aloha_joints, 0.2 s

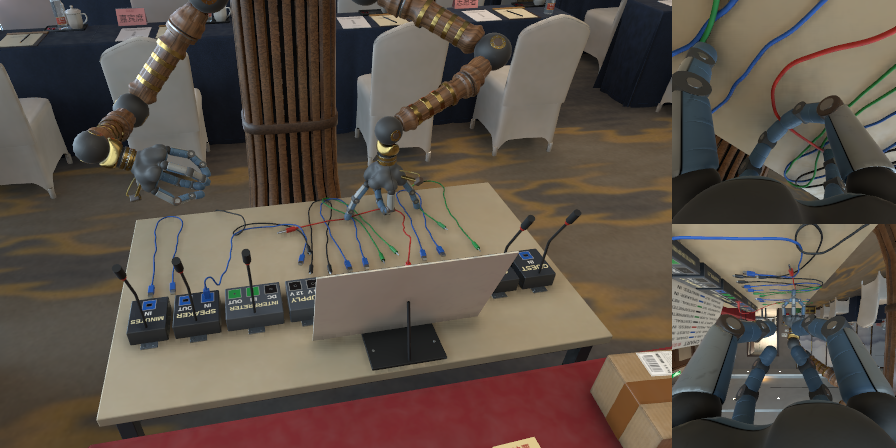R joints 88 40 -78 101 103 -98 -121, 535 -314 220, -1 88 -48, -71 34 62, 38, tips 0 -29 179, 29 0 179, 0 29 179, -29 0 178. L joints 59 73 -126 120 55 -70 -102, 473 225 15, 0 -1 -100, 100 9 0, 0, tips 0 7 161, 117 0 177, 0 -7 161, -117 1 176. Torso joints 384. Base. Camera 1768 -179 965, -79 15 -60, 19 98 0
[1.027, 1.273, -2.192, 2.103, 0.964, -1.225, -1.776, 0.00, 0.000, 0.007, 0.161, 0.117, 0.000, 0.177, 0.000, -0.007, 0.161, -0.117, 0.001, 0.176, 1.544, 0.693, -1.365, 1.769, 1.796, -1.712, -2.111, 0.20, 0.000, -0.029, 0.179, 0.029, 0.000, 0.179, 0.000, 0.029, 0.179, -0.029, 0.000, 0.178, 0.384, 0.000, 0.000, 0.000]

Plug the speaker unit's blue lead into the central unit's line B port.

[1.025, 1.271, -2.195, 2.097, 0.963, -1.225, -1.777, 0.03, 0.000, 0.015, 0.162, 0.144, 0.000, 0.159, 0.000, -0.015, 0.162, -0.140, 0.000, 0.163, 1.543, 0.694, -1.365, 1.768, 1.796, -1.712, -2.111, 0.20, 0.000, -0.029, 0.179, 0.029, 0.000, 0.179, 0.000, 0.029, 0.179, -0.029, 0.000, 0.178, 0.384, 0.000, 0.000, 0.001]
